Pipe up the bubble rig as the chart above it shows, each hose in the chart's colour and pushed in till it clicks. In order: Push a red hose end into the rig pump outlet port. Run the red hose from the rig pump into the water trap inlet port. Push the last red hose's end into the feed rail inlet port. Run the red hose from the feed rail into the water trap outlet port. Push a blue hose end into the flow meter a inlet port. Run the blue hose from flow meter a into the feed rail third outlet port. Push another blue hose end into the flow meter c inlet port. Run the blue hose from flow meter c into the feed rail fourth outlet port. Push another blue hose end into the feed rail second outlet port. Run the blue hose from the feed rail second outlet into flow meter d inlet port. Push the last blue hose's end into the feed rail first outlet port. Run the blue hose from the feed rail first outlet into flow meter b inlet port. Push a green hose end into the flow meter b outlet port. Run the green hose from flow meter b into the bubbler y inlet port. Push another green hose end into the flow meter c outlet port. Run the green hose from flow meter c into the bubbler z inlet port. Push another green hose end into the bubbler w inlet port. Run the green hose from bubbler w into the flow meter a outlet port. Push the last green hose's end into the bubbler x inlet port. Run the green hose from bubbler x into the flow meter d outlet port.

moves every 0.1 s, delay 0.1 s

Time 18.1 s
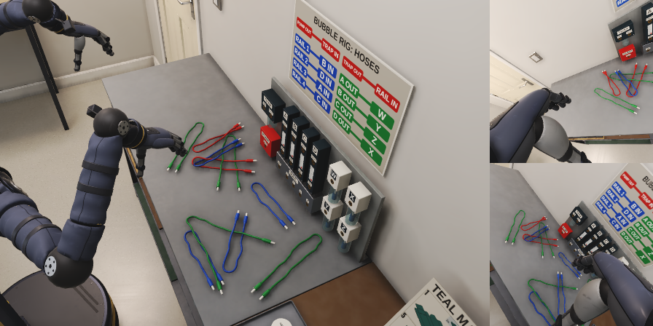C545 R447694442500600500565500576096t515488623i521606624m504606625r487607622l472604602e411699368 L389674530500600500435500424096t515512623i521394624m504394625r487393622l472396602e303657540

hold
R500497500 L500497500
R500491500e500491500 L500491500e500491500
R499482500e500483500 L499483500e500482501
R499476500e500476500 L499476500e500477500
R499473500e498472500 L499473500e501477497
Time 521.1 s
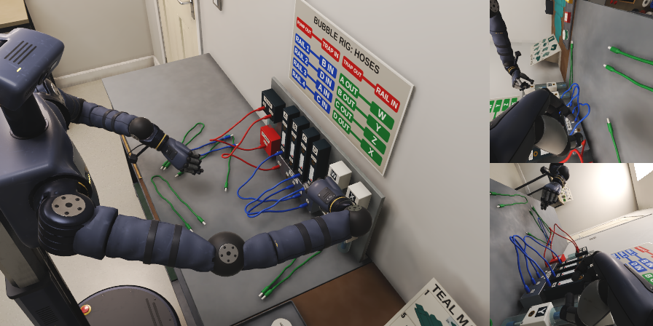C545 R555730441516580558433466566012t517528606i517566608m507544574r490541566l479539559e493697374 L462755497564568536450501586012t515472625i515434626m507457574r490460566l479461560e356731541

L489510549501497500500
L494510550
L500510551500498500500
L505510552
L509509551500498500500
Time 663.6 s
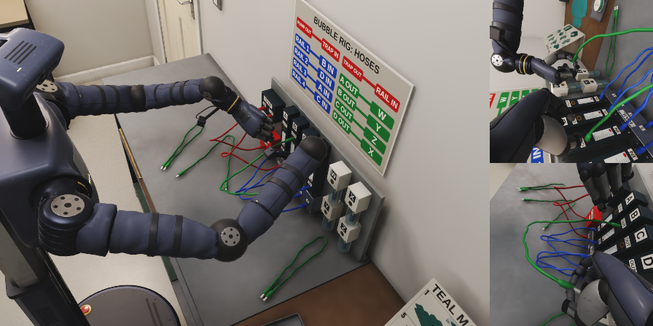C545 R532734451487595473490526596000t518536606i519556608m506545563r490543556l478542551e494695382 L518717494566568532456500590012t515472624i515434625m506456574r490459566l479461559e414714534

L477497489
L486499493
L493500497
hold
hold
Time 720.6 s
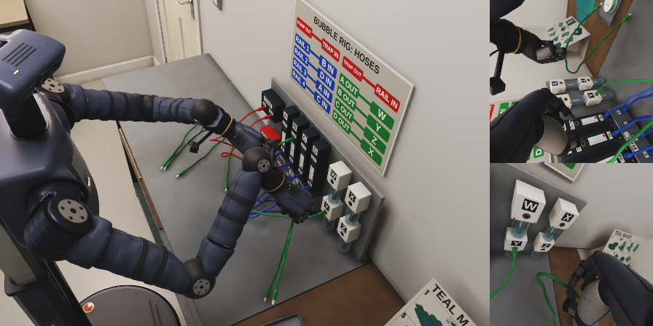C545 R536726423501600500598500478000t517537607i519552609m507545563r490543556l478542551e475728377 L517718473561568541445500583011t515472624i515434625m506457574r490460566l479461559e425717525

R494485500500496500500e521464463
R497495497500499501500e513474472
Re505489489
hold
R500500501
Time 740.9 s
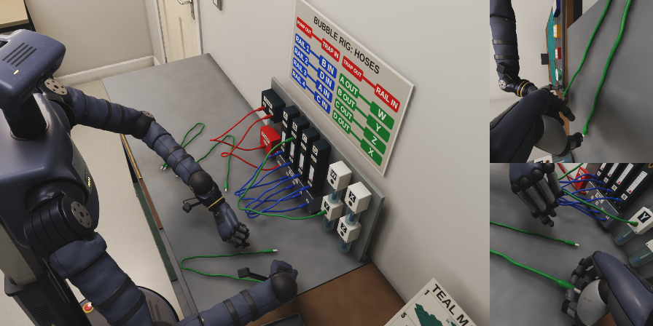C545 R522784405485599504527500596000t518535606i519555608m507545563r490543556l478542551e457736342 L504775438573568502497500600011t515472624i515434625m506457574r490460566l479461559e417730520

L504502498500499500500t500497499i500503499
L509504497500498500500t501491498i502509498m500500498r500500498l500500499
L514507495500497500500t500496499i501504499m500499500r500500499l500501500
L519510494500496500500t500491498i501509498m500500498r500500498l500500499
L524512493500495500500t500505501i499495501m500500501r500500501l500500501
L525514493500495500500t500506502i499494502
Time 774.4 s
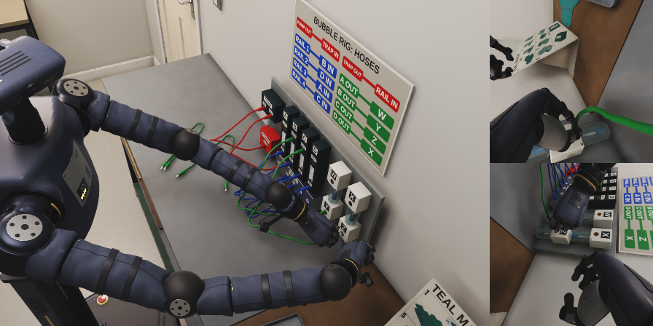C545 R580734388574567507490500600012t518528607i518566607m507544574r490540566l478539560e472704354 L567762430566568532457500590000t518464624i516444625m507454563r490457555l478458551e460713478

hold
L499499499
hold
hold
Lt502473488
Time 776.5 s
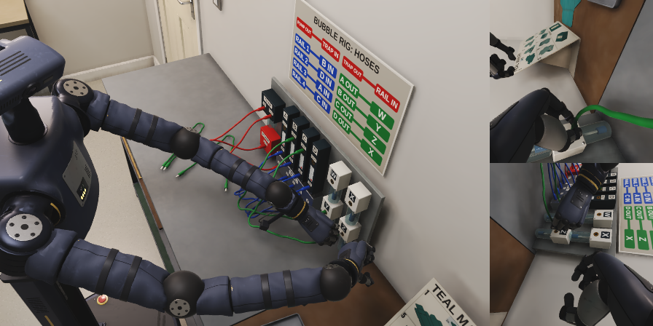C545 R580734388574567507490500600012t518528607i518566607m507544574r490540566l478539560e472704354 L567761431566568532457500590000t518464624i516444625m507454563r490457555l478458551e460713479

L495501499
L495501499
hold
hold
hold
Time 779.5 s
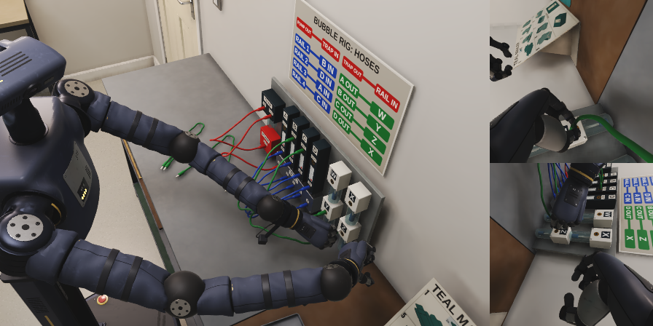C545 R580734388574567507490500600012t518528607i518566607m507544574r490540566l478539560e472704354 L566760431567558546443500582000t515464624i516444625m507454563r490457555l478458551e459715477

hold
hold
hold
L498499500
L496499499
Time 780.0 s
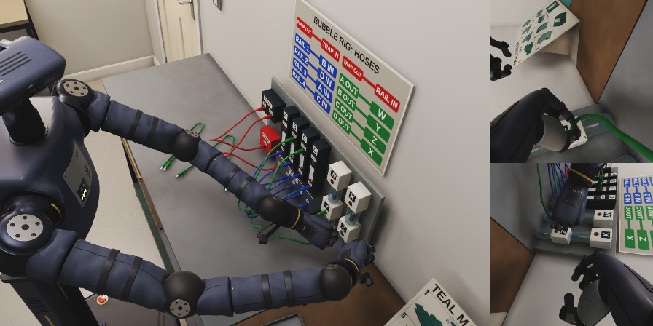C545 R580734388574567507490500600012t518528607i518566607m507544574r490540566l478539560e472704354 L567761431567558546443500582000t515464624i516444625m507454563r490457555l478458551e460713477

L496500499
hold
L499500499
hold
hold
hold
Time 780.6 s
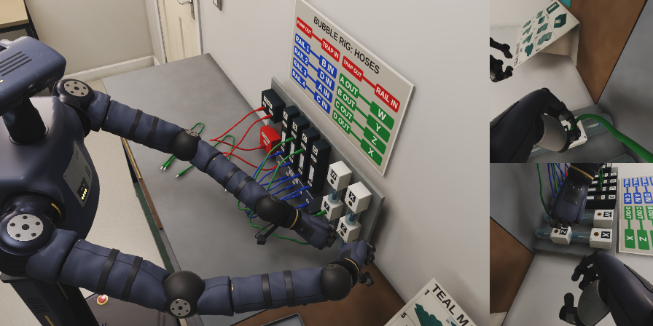C545 R580734388574567507490500600012t518528607i518566607m507544574r490540566l478539560e472704354 L565760431567558546443500582000t515464624i516444625m507454563r490457555l478458551e460714478

L500501500500499500500
L500501499500497500500e501496494
L500502498500494499500e503494489
L500502497501491499500
L500503497501488499500e502493476
L500503497501487499500
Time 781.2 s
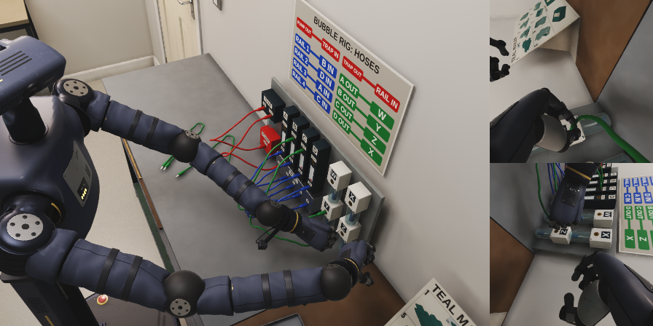C545 R580734388574567507490500600012t518528607i518566607m507544574r490540566l478539560e472704355 L565761431564557552437500577000t515464624i516444625m507454563r490457555l478458551e460712474

L500503498501488499500
L499503498500491499500
L499501498500494500500
L499501500501496500500
L500500500
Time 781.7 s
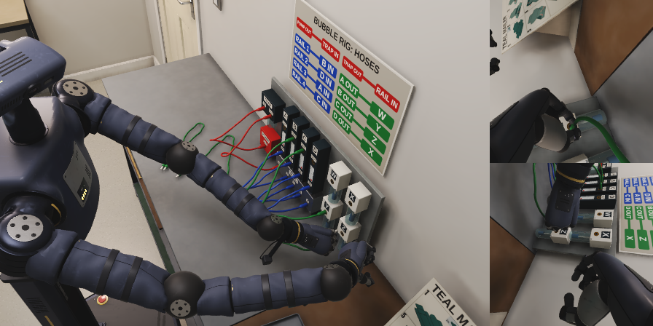C545 R580734388574567507490500600012t518528607i518566607m507544574r490540566l478539560e472704354 L565763430553556563423500564000t515464624i516444625m507454563r490457555l478458551e459710460

hold
hold
hold
R500507500
R500516500 Lt507473488i505525487
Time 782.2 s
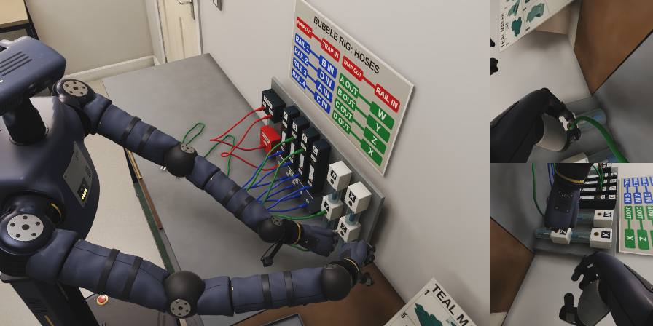C545 R580734388574567507490500600012t518528607i518566607m507544574r490540566l478539560e472704354 L565763430552555565422500563000t515464624i516444625m507454563r490457555l478458551e459709458

R500523500
R500525500
R500520500
R499513501
R499506501
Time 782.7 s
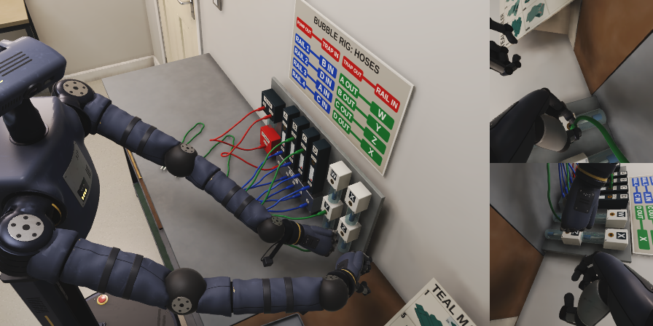C545 R580746388574567507490500599012t518528607i518566607m507544574r490540566l478539560e472706357 L565763430553555565422500563000t516464624i516444625m507454563r490457555l478458551e459709458

hold
hold
L501496500
L502493501
L502494501
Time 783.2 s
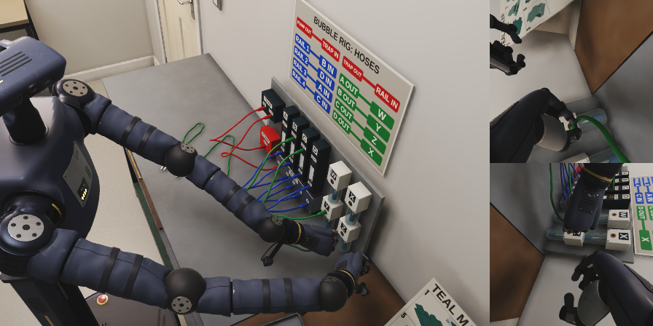C545 R580747388574567507490500600012t518528607i518566607m507544574r490540566l478539560e472706357 L566762430553555565422500563000t517464624i516444625m507454563r490457555l478458551e459709458

L501498501
L502499501
L503500501
L503500501
L503500501
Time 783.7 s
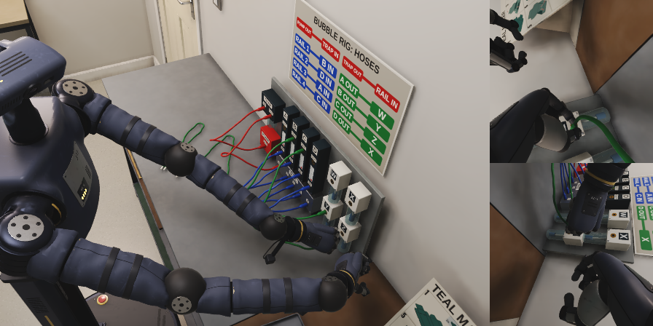C545 R580747388574567507490500600012t518528607i518566607m507544574r490540566l478539560e472706357 L567761431552555565422500563000t517464624i516444625m507454563r490457555l478458551e459708457

hold
R500500500 L501499501
L501499501
hold
R500499500
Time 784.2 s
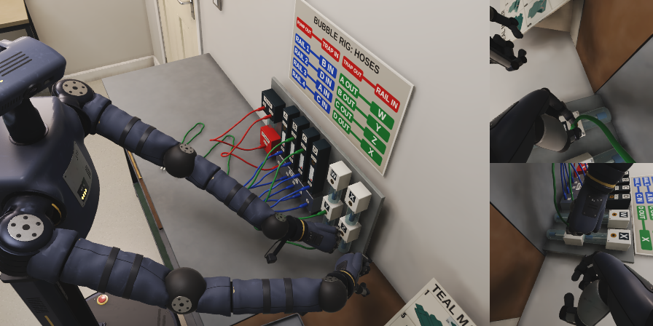C545 R580747388574567507490500600012t518528607i518566607m507544574r490540566l478539560e472706357 L568761431552555565422500563000t517464624i516444625m507454563r490457555l478458551e459707455

hold
hold
L497500499
L495500498
L496500499
hold
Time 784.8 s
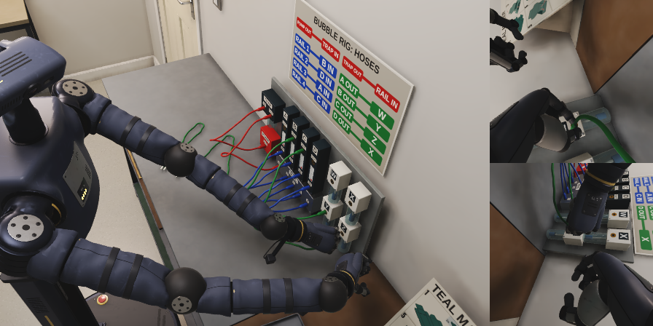C545 R580747388574567507490500600012t518528607i518566607m507544574r490540566l478539560e472706357 L567761431553555565423500563000t517464624i516444625m507454563r490457555l478458551e459708457

hold
hold
R500497500498499500500 L499500500499502501500
R500493501496497499500 L499500500498505501500t504473488
R500487501494496499500 L498500501498507501500
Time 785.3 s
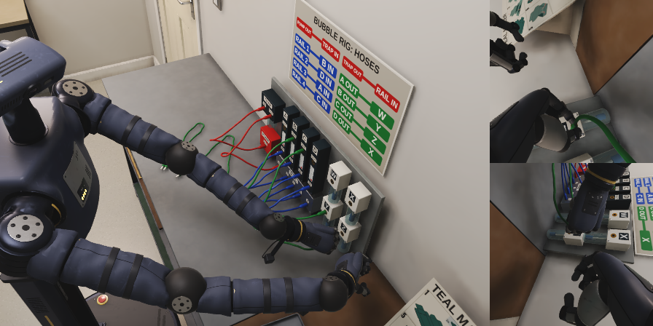C545 R580746388574567507489502599012t518528607i518566607m507544574r490540566l478539560e472705357 L566761430553556563424500565000t517464624i516444625m507454563r490457555l478458551e460709459

R499484501492495499500 L497500501498509502500
R499483501491494499500 L497500501497510503500e505499527
R499484501491494499500 L498499501497510503500
R499484501491494498500 L498499500497509503500
R499485501492494498500 L498500500498509503500
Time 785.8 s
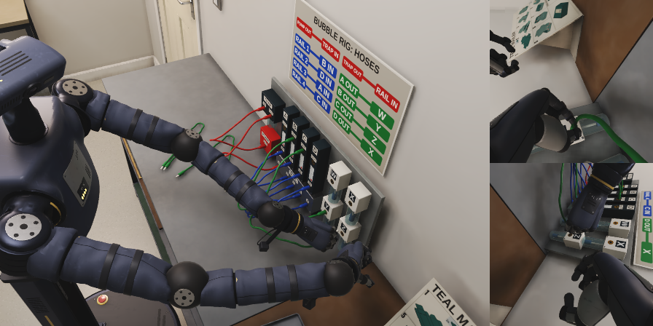C545 R580737389575565504478519596012t518528607i518566607m507544574r490540566l478539560e474700357 L565761430561562549437500578000t516464624i516444625m507454563r490457555l478458551e462710475

R500487501494495499500 L498500501498510503500
R500492501496497499500 L498500501498510503500
R499496500 L498500501498510503500
L499499500498509503500
L499499500498507503500
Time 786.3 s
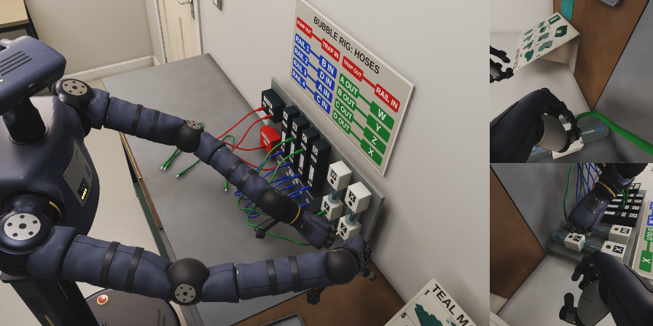C545 R580733389576564504474526593012t518528607i518566607m507544574r490540566l478539560e474698357 L564761430566567536452500588000t516464624i516444625m507454563r490457555l478458551e462708482

L499500500499505502500
R500500501
hold
hold
hold
L501501500
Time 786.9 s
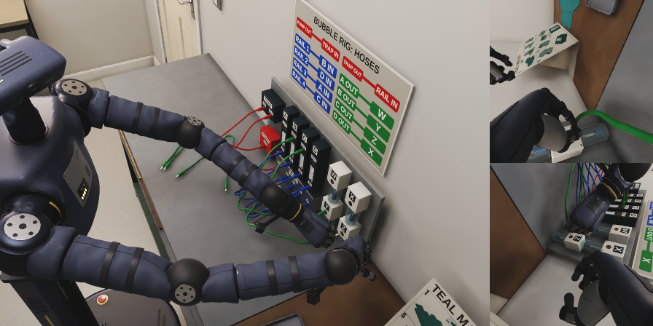C545 R580733389576564504474526593012t518528607i518566607m507544574r490540566l478539560e474698358 L564761430566568532456500590000t516464624i516444625m507454563r490457555l478458551e463707484

L503503501
L504503501
L503501501
L503500501
L503500502
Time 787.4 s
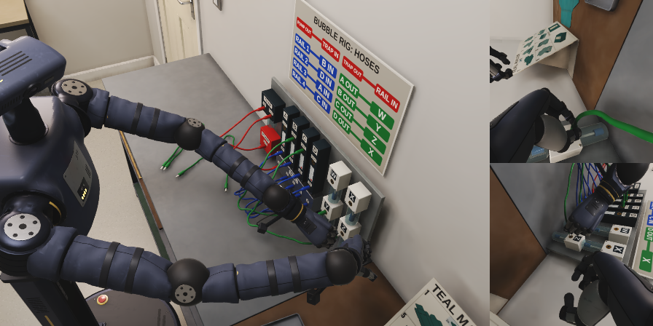C545 R580733389576564504474525593012t518528607i518566607m507544574r490540566l478539560e474698358 L566763430566568532456500590000t516464624i516444625m507454563r490457555l478458551e463707482

L503500502
L503499501
hold
L501500501
hold
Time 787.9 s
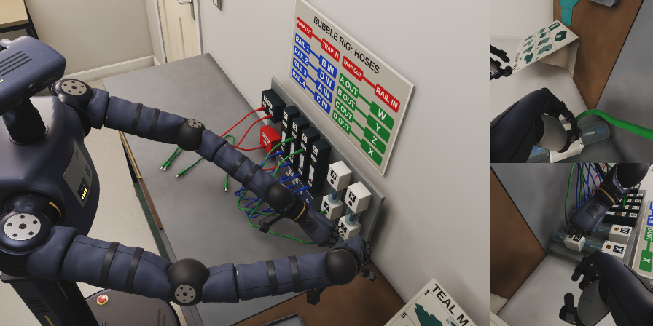C545 R580733389576564504474525593012t518528607i518566607m507544574r490540566l478539560e474698358 L567762431566568532456500590000t516464624i516444625m507454563r490457555l478458551e463706481

hold
hold
hold
L500499500t505468484i506529484
L501498501t505467484i506530483
L502498502
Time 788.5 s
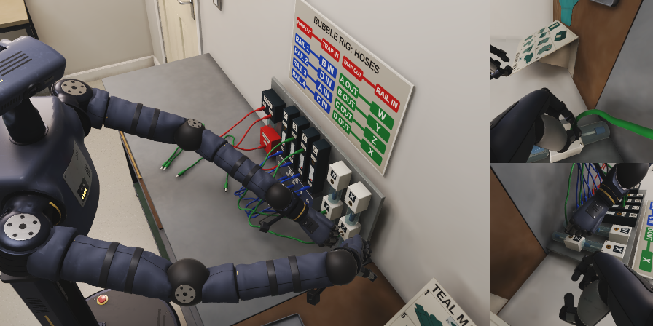C545 R580733389576564504474525593012t518528607i518566607m507544574r490540566l478539560e474698358 L567762431566568532456500590000t516464624i516444625m507454563r490457555l478458551e463706481

L503499503
L503499504i506531483
L504500504
L505500505500500500500
L505500506
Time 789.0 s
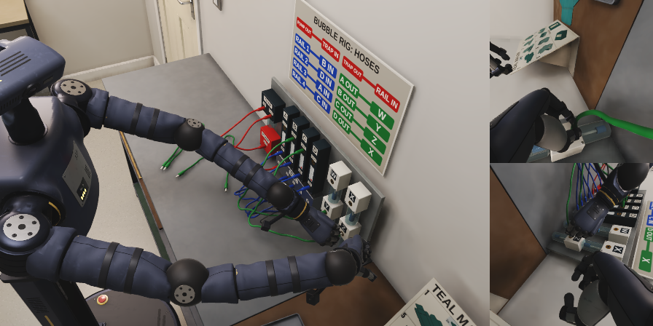C545 R580733389577564504474525593012t518528607i518566607m507544574r490540566l478539560e474698358 L568762431566568532456500590000t517464624i517445625m507454563r490457555l478458551e463705480

hold
L503500504
hold
hold
L501500502t502482493i502517493
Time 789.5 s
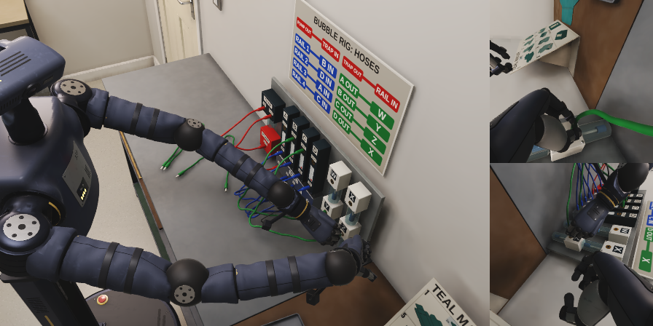C545 R580733389577564504474525593012t518528607i518566607m507544574r490540566l478539560e474698358 L569762432566568531457500590000t517464624i517445625m507454563r490457555l478458551e464705479

L500500501t500501500i500501500
L500500501t500501500i500499500
L500500501t501502500i501498500
Lt500503500i500497500
L500499500t500505500i500494500m500500502r500501502l500501501
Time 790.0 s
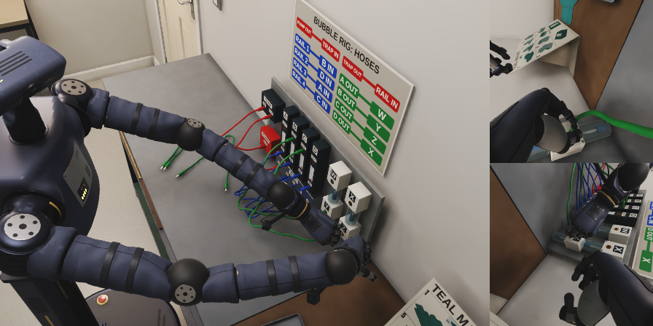C545 R580733389576564504474525593012t518528607i518566607m507544574r490540566l478539560e474698358 L569762432566568532456500590004t517467624i517442625m507454563r490457555l478458551e463705480

L498496499t499504500i499493500m500502507r501504504l501502505
L495491497i499496500m500501504r500501505l501501503
L494489497m500502505r500501503l501501505
L495489498m499501504r500499504l501501504
Lm499501504r500499504
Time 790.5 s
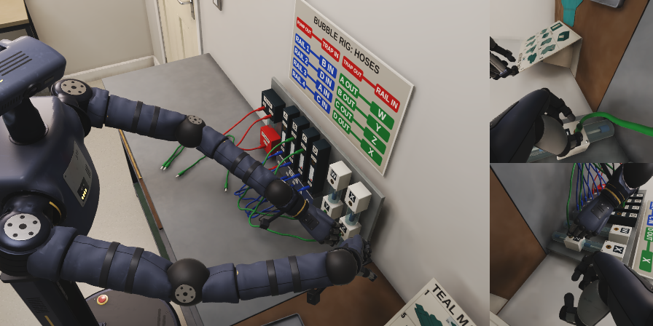C545 R580733389576564504474525593012t518528607i518566607m507544574r490540566l478539560e474698358 L567758431566568532456500590010t516471624i516435625m507457570r490459562l479460557e464704484

Lr500499503l500500502
L500500500m500500502r500500502
Lm500499502l500500501
L499500500r500501502
L500505501t500494499i501506499m500499500r500501500
L500510502t500498500i500502500m500500501r500501501
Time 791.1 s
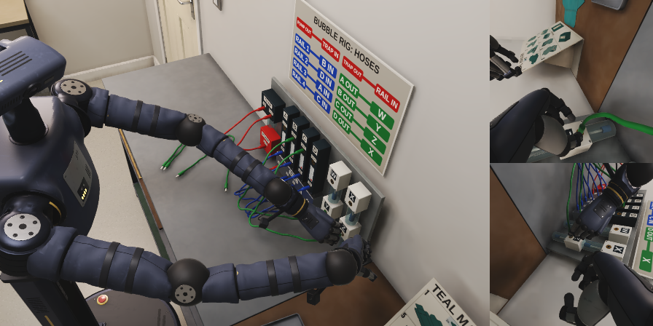C545 R580733389576564504474525593012t518528607i518566607m507544574r490540566l478539560e474698358 L567757431566568532456500590010t516471624i516435625m506457574r490459565l478461559e464704484

L500511501t500492498i500508498m500500499r500500499l501500499
L500509501t499502500i499498500m500500501r500500501l501500500
Lt499503501
Ll500500501
hold
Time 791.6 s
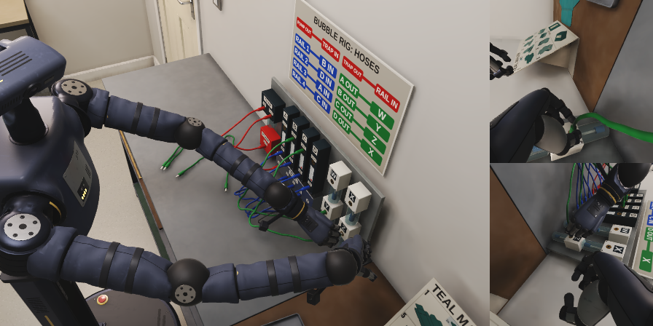C545 R580733389576564504474525593012t518528607i518566607m507544574r490540566l478539560e474698358 L567762431566568532456500590006t515468624i515438625m506456574r490460566l479461559e463706482

hold
Lt500495500i500502501
Lt500494500i500503501
Lt500494500i500505500
L500500500t500495500i501507500
Lt500495500i501507500
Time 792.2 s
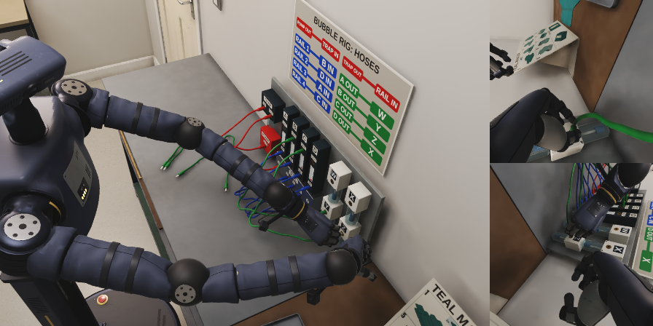C545 R580733389576564504474525593012t518528607i518566607m507544574r490540566l478539560e474698358 L567762431566568532456500590001t515465625i515440626m506456575r490460567l479461560e463706482

Lt500498499i500503499
Lt501493497i501506497m500500498r500500498l500500498
Lt501491496i501508496m500500497r500500497
Lt501490497i502510497m500500497r500500497l501500497
Lm500500497r500500497
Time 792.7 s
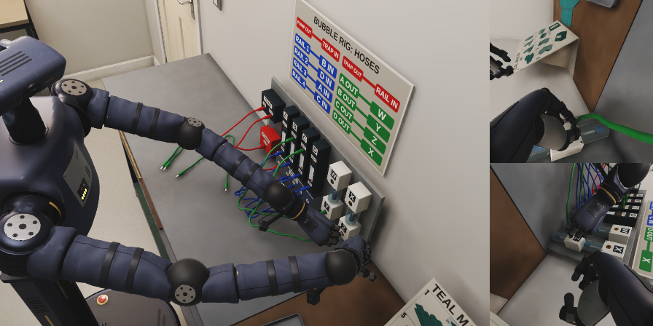C545 R580733389576564504474525593012t518528607i518566607m507544574r490540566l478539560e474698358 L567762431566568532456500590000t515463624i516443625m506456572r490460564l479461558e463706482

Lm500500497r500500497l501499497
Lm500500497r500500497
Lt501490497m500500497r500500497l500500498
Li501510496m500500497r500500497l500500498
Lm500500497l500500498
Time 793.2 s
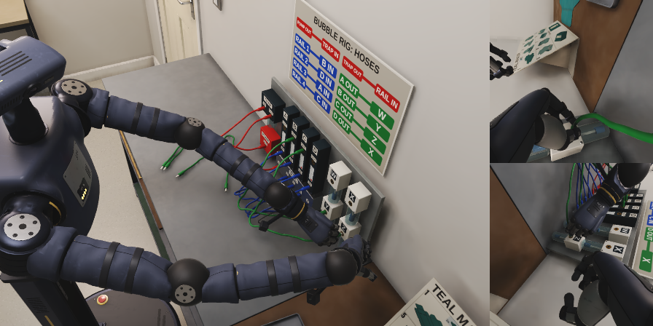C545 R580733389576564504474525593012t518528607i518566607m507544574r490540566l478539560e474698358 L567762431566568532456500590000t515463624i517444626m506456568r490460560l479460554e463706482

Lt501486496i502514495m500500497r500499498l500499498
L501499501t503475489i505525488
L502499503t505463480i508536479m500499499r499498499
L503499504t506461477i509538475m500499499
L504500505r499499499l500499499
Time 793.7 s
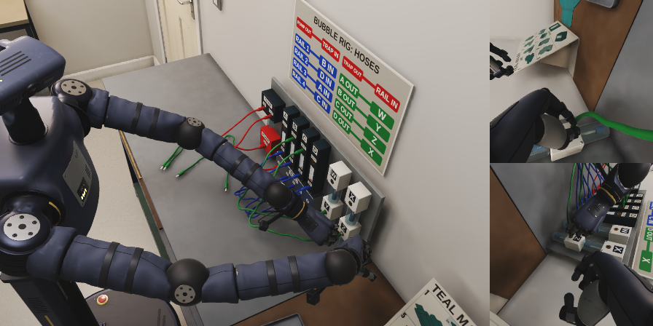C545 R580733389576564504474525593012t518528607i518566607m507544574r490540566l478539560e474698358 L567762431566568532457500590000t515461624i516445625m506455564r490458557l479459552e463706482

L505500505m500500499r500499499
L505500506m500500499
hold
hold
L506501507
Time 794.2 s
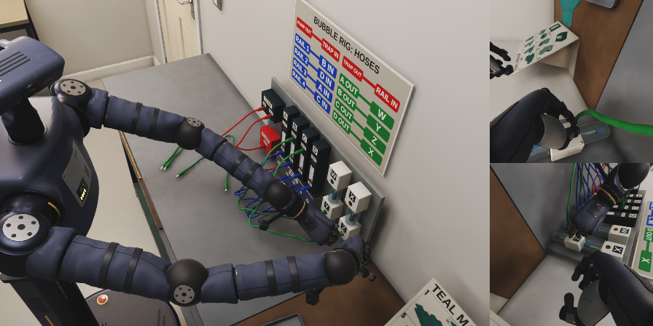C545 R579733388577564504474525593012t518528607i518566607m507544574r490540566l478539560e474698358 L567762431566569531457500590000t515460624i516444625m506455563r490457556l478458551e463706482

L507501509
L508501510
L509501512
L510501514
L511501515
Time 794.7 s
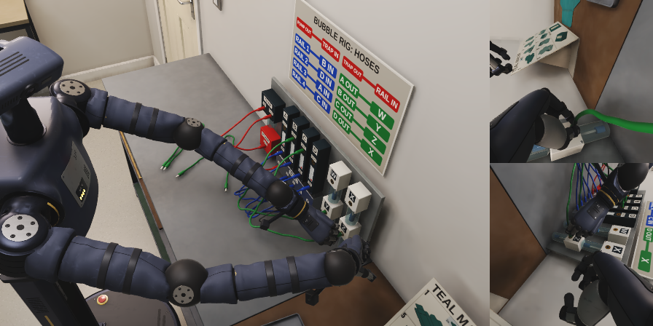C545 R579732388577564504474525593012t518528607i518566607m507544574r490540566l478539560e474698358 L567762432566569530457501590000t516459623i517444625m506455563r490457556l478458551e463706481

L512501516
L512501516
hold
hold
L510500515
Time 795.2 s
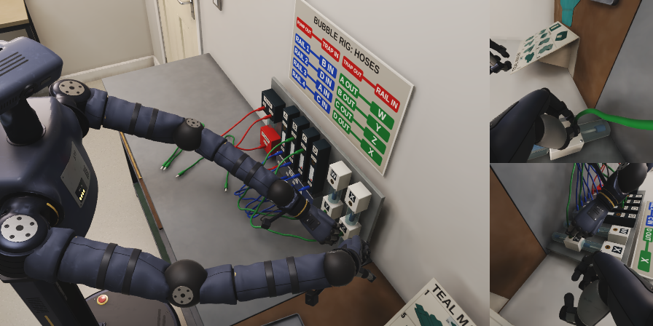C545 R579732388577564504474525593012t518528607i518566607m507544574r490540566l478539560e474698358 L568762432566569530458501591000t516459623i517443625m506455563r490457556l478458551e463705480

hold
hold
L505500510t505464479i508539476
L501500505t503474487i505530485m500500502r500501502l500501501
L500500503t500495497i501509496m500502507r500503504l501501502
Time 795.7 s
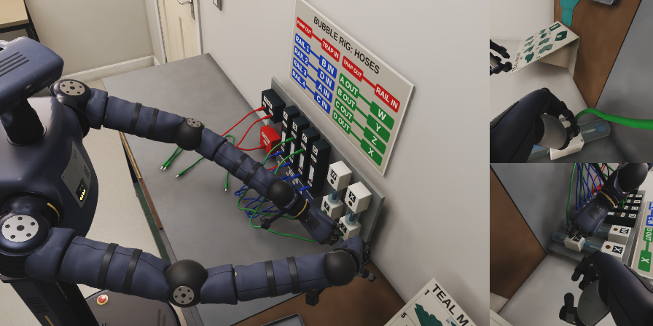C545 R580733388577564504474525593012t518528607i518566607m507544574r490540566l478539560e474698358 L568762432566569531457500590000t516459623i517443625m506455563r490457556l478458551e463705481

L499500502t499511501i498493500m500501507r500502508l501502507e501498501
Lt499513501i498491500m500500504r500501507
R499499499 L499499501t499514502i498492500m500500502
L496493498t500506501i499494500m500500502r500500502l500500502
R500500499 L491486495t500501500i500498500m500500502
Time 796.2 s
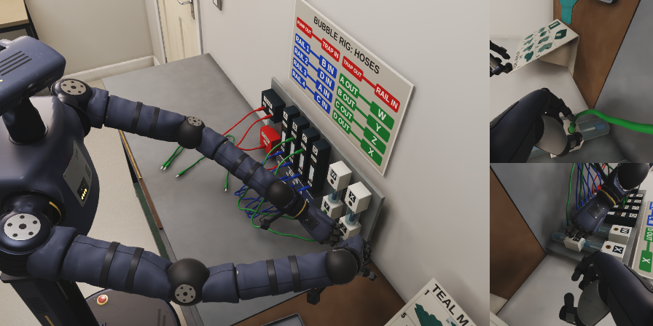C545 R580733389576564504474525593012t518528607i518566607m507544574r490540566l478539560e475697358 L568762433566568532456500590013t515473624i515434625m507456571r490460565l479460558e463705482

L485479492i500501500m500500502
L478475490m500500502
L471474487l500501501
R500499501 L466475485i500501500
R500500502 L463478483e499496515
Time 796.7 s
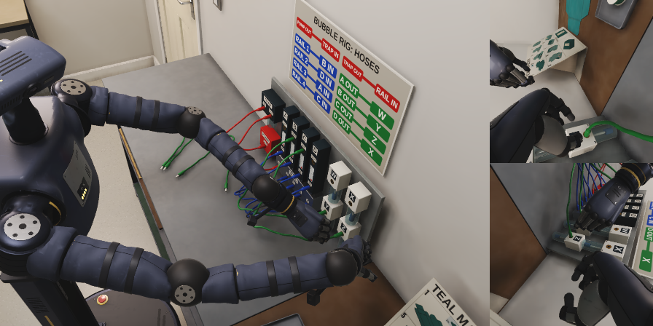C545 R580733388576564504474525593012t518528607i518566607m507544574r490540566l478539560e474698357 L556750427566568532456500590012t515472624i515434625m507456574r490460566l479461560e463704492

L463482483
L467488484
L472494486
L480498490
L487500494
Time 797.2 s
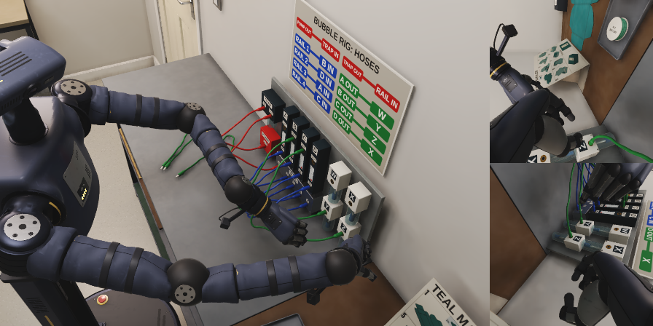C545 R580733389576564504474525593012t518528607i518566607m507544574r490540566l478539560e474698358 L539743418566568532456500590012t515472624i515434625m507456574r490460566l479461560e462704497

L493500497
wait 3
R500499500 Lt500501500i500498500
Lt500509502i499489502
Lt500523502i499474501
Lt500533499i500467498
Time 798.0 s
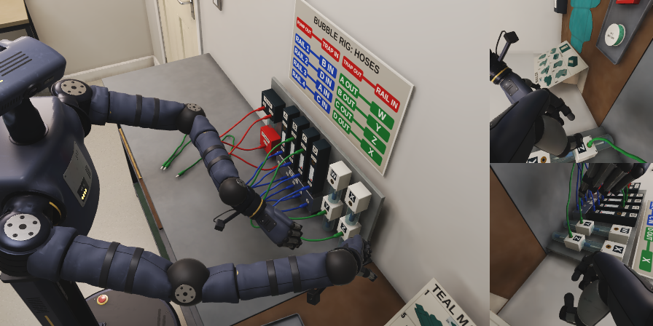C545 R580733389576564504474525593012t518528607i518566607m507544574r490540566l478539560e474697358 L537743418566568532456500590017t515475625i515430626m507456574r490460566l479461560e462705497

Lt500529497i501474496
Li501486497
hold
hold
hold
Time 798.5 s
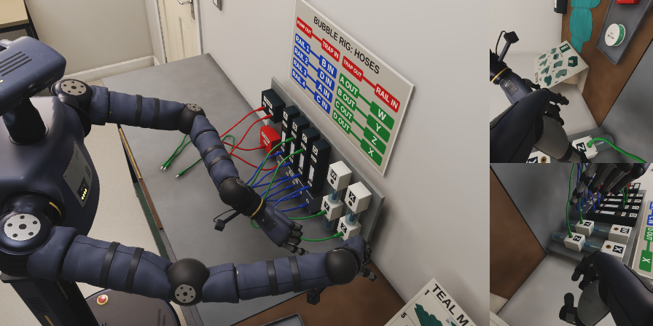C545 R580733389576564504474525593012t518528607i518566607m507544574r490540566l478539560e474697358 L537743418566568532456500590071t515511623i515394624m507456574r490460566l479461560e462705497

Rt500500501i499501503
Rt501494508i498509511
Rt501479517i497523517
Rt500468515i499531512
Rt497469506i500524504
Rt497482500i501515499
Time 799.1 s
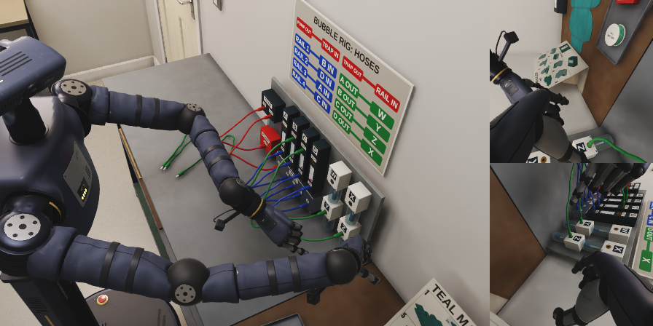C545 R580733389576564504474525593054t518501625i515596625m507544574r490540566l478539560e474697358 L537743418566568532456500590071t515511623i515394624m507456574r490460566l479461560e462705497

Rt498491499
hold
hold
hold
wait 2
R492501500500501500500t500509502i500488502 L493495496t500495501i500506502
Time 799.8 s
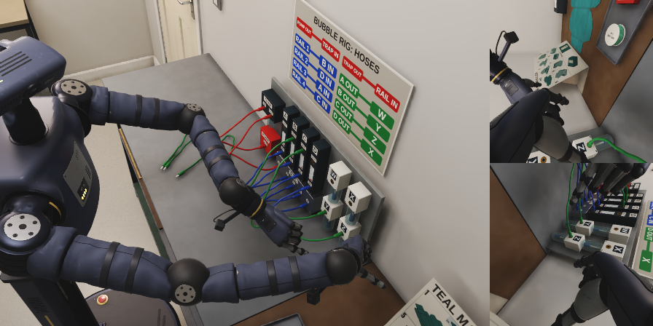C545 R580733389576564504474525593073t515487623i515606624m507544574r490540566l478539560e474697358 L537743418566568532456500590071t515512623i515394624m507456574r490460566l479461560e462705497

R482503501501503501500t500515502i500483502 L484490493t500489501i500512502
R471505500502506501500t500514501i500485501e479539468 L474484489500501500500t500486500i500512501
R463504500503508501500i500489500 L466481489500503501500t500488496i500511496
R456506502504509501500i500489500 L461483495499508503500t500490491i500510490e499492515
R454506504505509500500t500503499i500489500 L461487504498512506500t501488484i501512483e496490527
